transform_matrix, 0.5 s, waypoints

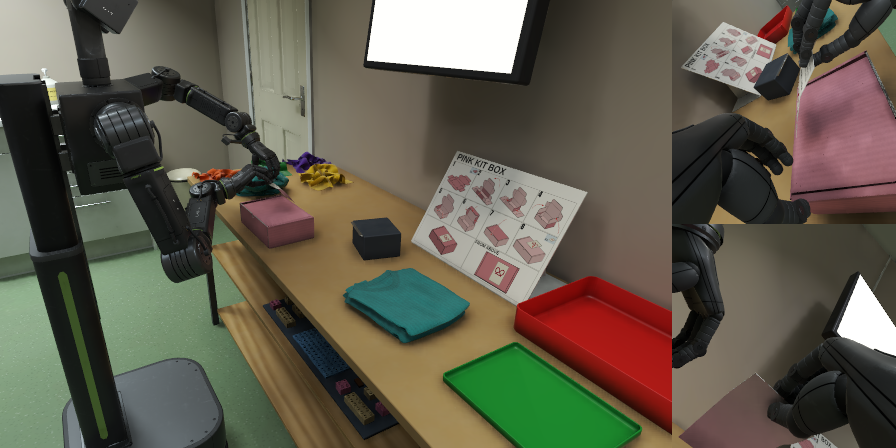R 468 1 931, 91 -1 -42, 42 0 91, 0, tips 13 35 103, 18 43 105, 3 44 105, -11 43 101, -24 40 92. L 510 123 902, 3 -6 -100, -47 88 -7, 33, tips 12 -17 104, 18 -62 105, 3 -62 105, -11 -63 102, -23 -64 92. Base. Camera -45 -1290 1379, 46 79 -40, 86 -51 0
right matrix: 0.007 0.421 0.907 0.468 1.000 0.001 -0.008 0.001 -0.004 0.907 -0.421 0.931; gripper: 0.000; thumb: 0.013 0.035 0.103; index: 0.018 0.043 0.105; middle: 0.003 0.044 0.105; ring: -0.011 0.043 0.101; little: -0.024 0.040 0.092
left matrix: -0.879 -0.475 0.032 0.510 -0.476 0.877 -0.065 0.123 0.003 -0.072 -0.997 0.902; gripper: 0.033; thumb: 0.012 -0.017 0.104; index: 0.018 -0.062 0.105; middle: 0.003 -0.062 0.105; ring: -0.011 -0.063 0.102; little: -0.023 -0.064 0.092
base: 0.000 0.000 0.000

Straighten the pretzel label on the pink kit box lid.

right matrix: -0.002 0.422 0.906 0.467 1.000 0.005 0.000 0.004 -0.004 0.906 -0.422 0.929; thumb: 0.014 0.043 0.101; index: 0.017 0.035 0.102; middle: 0.004 0.041 0.103; ring: -0.011 0.044 0.102
left matrix: -0.881 -0.473 0.033 0.510 -0.474 0.879 -0.060 0.122 -0.001 -0.068 -0.998 0.902; thumb: 0.013 -0.016 0.104; ring: -0.011 -0.062 0.102
